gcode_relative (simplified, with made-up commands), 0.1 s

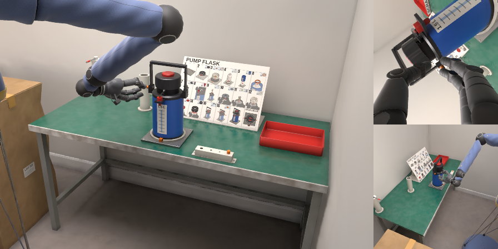R 807 2 261, 96 -19 -22, -5 63 -77, 19, tips 0 -22 176, 15 20 178, -15 20 178. Base. Camera -230 -1223 846, 67 60 -43, 68 -74 2

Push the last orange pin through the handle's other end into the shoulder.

G91 G1 X-8.4 Y-21.8 Z1.8 A2.7 B2.0 C-1.2 S19.4
